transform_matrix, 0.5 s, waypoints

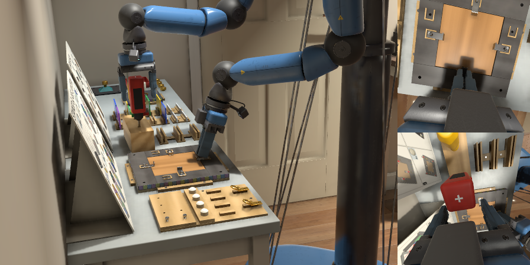R 550 -29 184, 0 0 -100, -99 -16 0, 76. L 384 107 43, 33 6 -94, 13 -99 -2, 8. Base. Camera 525 1508 585, -9 -94 -33, -99 11 -5
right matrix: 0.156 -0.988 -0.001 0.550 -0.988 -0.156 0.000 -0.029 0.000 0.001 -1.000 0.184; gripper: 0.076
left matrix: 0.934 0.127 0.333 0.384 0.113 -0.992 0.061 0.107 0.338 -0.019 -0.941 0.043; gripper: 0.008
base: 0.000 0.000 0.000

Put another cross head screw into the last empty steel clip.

right matrix: 0.148 -0.989 -0.002 0.555 -0.989 -0.148 0.000 -0.077 -0.001 0.002 -1.000 0.162; gripper: 0.066
left matrix: 0.934 0.127 0.333 0.384 0.113 -0.992 0.061 0.107 0.338 -0.020 -0.941 0.043; gripper: 0.000
